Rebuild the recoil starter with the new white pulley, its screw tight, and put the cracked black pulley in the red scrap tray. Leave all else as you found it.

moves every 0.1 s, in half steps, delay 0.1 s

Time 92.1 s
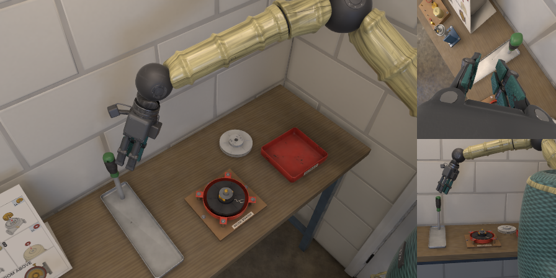C549 R450686396460588476520534592035e584608448

R597532497504492529500e585444524
R597540503508486527500e575446513
R594544509510480524500e565456509
R588548516512476521500e554460498
R583550520513472519500e542462490
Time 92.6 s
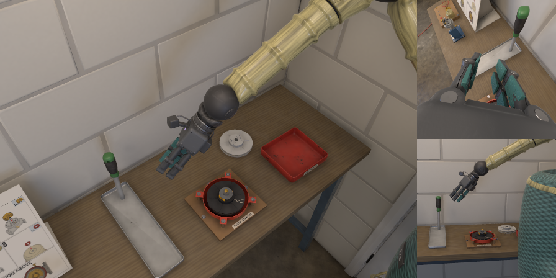C549 R476695396439575475502534594035e606593454

R578550518514472518500e521448464
R573550518514470516500e507446442
R572550519515470513500e501466458
R567550523514470511500e507496501
R566550526512468512500
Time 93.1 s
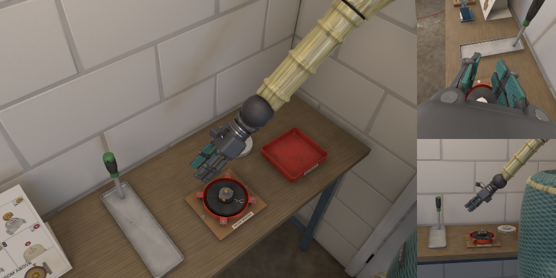C549 R497708401435568466472520594035e611580443

R564552526511468510500
R561548525511468510500
R557544521511468510500e511524535
R553544520510470509500
R540534515507478506500
